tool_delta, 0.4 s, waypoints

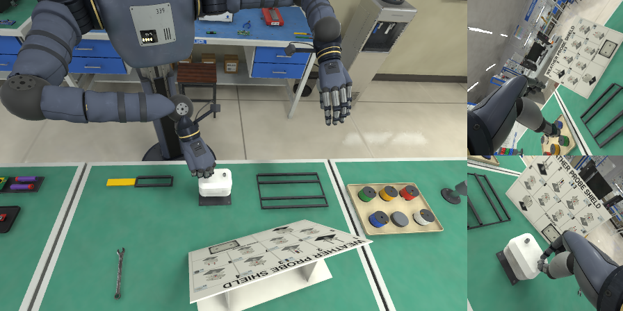R -42 604 371, 0 100 0, 56 0 -83, 0, tips 15 36 125, 16 56 126, 6 45 63, -10 43 56, -22 42 51. L 302 416 477, 27 90 -33, 15 30 94, 92, tips 15 6 124, 21 -101 125, 4 -100 126, -12 -101 122, -27 -97 106. Camera 763, 6 80 59, 100 -8 0

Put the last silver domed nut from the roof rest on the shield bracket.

R500499504500500500500t501511497i501490497m500500500r500499500l500500500 L500500500500500500499t500500500i500500500m500500500r500500500l499497499
